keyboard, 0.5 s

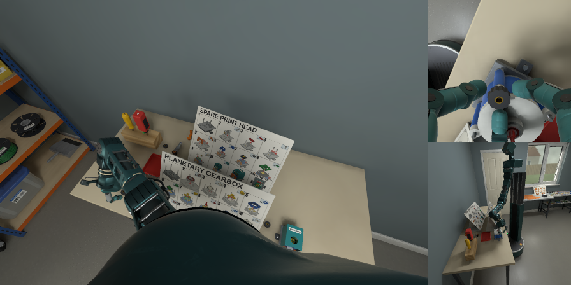R -375 767 282, 0 100 0, 36 0 93, 33, tips 0 -25 153, 21 12 153, -21 12 153. Base. Camera 861, 0 82 57, 100 0 0

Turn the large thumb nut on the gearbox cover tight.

> q1 x7 thumb 0 5 0 index -4 -2 0 middle 4 -3 0
